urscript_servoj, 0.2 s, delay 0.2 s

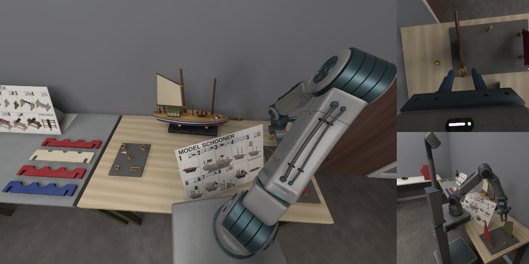R joints 51 38 20 114 -58 36 -64, 426 -341 138, -6 -34 -94, -98 19 0, 43. Torso joints 595. Base. Head -7 51. Camera -1 140 801, 62 -8 -78, -13 -99 0
servoj([0.8846, 0.6566, 0.3429, 1.9841, -1.0207, 0.6280, -1.1231])
rq_move(156)
set_torso([0.595])
set_base([0.000, 0.000, 0.0000])
set_head([-0.1294, 0.8892])

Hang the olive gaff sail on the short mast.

rq_move(191)
set_base([0.000, 0.000, -0.0003])
set_head([-0.1294, 0.8872])
